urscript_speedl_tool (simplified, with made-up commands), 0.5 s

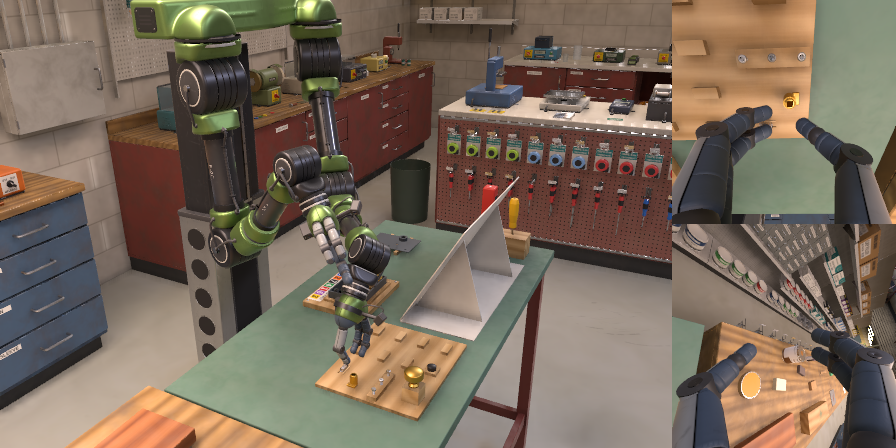R -4 501 1024, 29 38 -88, -26 -85 -45, 60, tips 0 -39 145, 12 38 146, -12 38 146. L 15 809 1198, 0 100 1, -60 1 -80, 26, tips 0 22 146, 12 -21 147, -12 -20 146. Base. Camera 1760, -1 38 93, 100 3 0

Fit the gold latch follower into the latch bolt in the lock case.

right: speedl(in_tool([0.000, 0.000, 0.000, 0.00, 0.00, 0.00]), a=5)
right: rq_move(133)
right: set_thumb([0.000, 0.000, 0.000])
right: set_index([0.000, 0.000, 0.000])
right: set_middle([0.000, 0.000, 0.000])
left: speedl(in_tool([0.005, 0.004, 0.026, -0.01, 0.00, -0.02]), a=5)
left: rq_move(202)
left: set_thumb([0.000, 0.000, 0.000])
left: set_index([0.000, 0.000, 0.000])
left: set_middle([0.000, 0.000, 0.000])
set_base([0.000, 0.000, 0.000])
